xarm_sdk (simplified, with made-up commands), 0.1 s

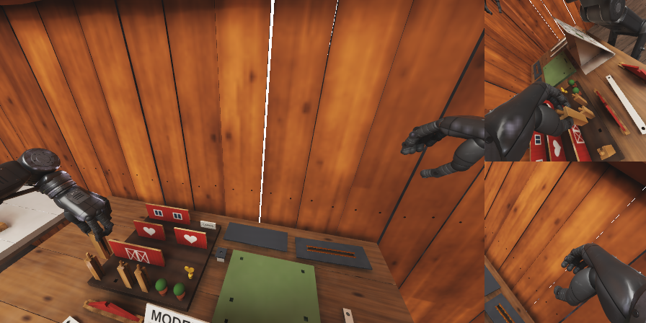R 409 -370 1291, 49 9 -86, 85 15 50, 40, tips 15 20 124, 21 74 125, 4 74 125, -12 75 122, -27 77 109. L 462 394 1045, 0 0 -100, 25 97 0, 17, tips 14 -33 125, 22 -65 124, 3 -65 124, -10 -40 66, -21 -39 59. Base. Head -2 27. Camera 89 -3 1462, 88 -3 -47, -3 -100 0
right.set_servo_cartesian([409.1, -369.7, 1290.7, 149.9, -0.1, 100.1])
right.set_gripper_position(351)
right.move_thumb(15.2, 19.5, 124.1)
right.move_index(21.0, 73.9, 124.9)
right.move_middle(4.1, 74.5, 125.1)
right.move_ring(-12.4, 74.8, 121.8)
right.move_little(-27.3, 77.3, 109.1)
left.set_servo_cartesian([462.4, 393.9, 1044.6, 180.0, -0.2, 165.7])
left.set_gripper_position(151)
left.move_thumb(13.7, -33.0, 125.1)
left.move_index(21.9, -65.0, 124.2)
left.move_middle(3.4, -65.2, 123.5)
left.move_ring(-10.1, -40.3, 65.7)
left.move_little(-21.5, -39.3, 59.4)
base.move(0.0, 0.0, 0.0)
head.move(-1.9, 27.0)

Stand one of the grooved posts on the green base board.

right.set_servo_cartesian([409.0, -369.9, 1290.7, 149.9, -0.1, 100.1])
right.set_gripper_position(352)
right.move_thumb(15.2, 19.6, 124.1)
right.move_index(20.9, 73.3, 125.1)
right.move_middle(4.1, 74.6, 125.2)
right.move_ring(-12.4, 74.5, 121.7)
right.move_little(-27.3, 77.2, 109.1)
left.set_servo_cartesian([454.5, 349.7, 1067.5, 180.0, -0.3, 165.4])
left.set_gripper_position(18)
left.move_thumb(13.6, -49.6, 120.1)
left.move_index(21.4, -58.2, 122.2)
left.move_middle(3.9, -58.2, 120.9)
left.move_ring(-10.1, -40.3, 65.8)
left.move_little(-20.9, -39.5, 59.2)
